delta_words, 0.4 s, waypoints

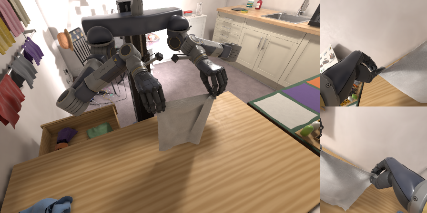R -9 362 390, 27 88 -39, 36 -47 -80, 0, tips 15 42 122, 20 55 125, 4 55 124, -12 51 121, -27 54 109. L 198 362 470, 22 85 -48, -35 53 77, 0, tips 16 -44 121, 20 -58 124, 4 -59 124, -13 -56 122, -27 -58 110. Base. Camera 1449, -2 67 74, 100 3 0

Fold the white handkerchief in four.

R right 4 up 4 near 1 tipnear 1t501506498i500497498m500501500r500500500l500500500 L left 1 down 5 near 1 tipleft 2 open 1t501497499i500502499m500500500r500500500l500500500 B500500500
